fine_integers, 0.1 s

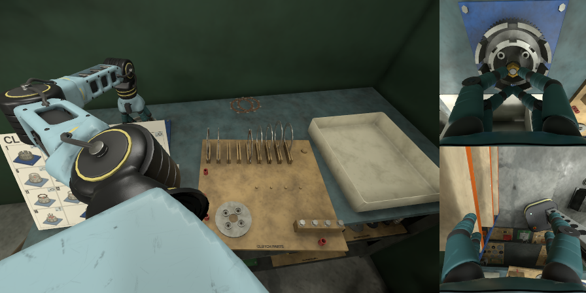R 271 -500 271, 0 0 -100, -95 32 0, 112, tips 19 -66 131, 19 66 131, -19 66 131, -19 -66 131. L 123 712 98, -4 -6 -100, 90 -43 -1, 12, tips 18 14 130, 19 -14 130, -19 -5 129, -19 5 130. Base. Head 59 49. Camera 90 66 643, 34 56 -76, 86 -52 0
27094,-50045,27106,18246,-25527,-42,11170,1858,-6593,13112,1857,6587,13114,-1857,6578,13118,-1857,-6573,13120,12301,71178,9768,26275,16659,-1061,1229,1811,1447,12974,1857,-1402,12989,-1857,-492,12941,-1857,459,12959,0,0,0,10262,8633

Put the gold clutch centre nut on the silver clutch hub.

27104,-50005,27138,18246,-25530,-38,11170,1858,-6583,13117,1857,6567,13123,-1857,6567,13123,-1857,-6567,13123,11394,72110,9652,30723,6320,-1159,0,1827,-598,12042,1957,1971,10805,-1857,2515,10737,-1857,-2642,10660,5,-2,-4,10235,8632
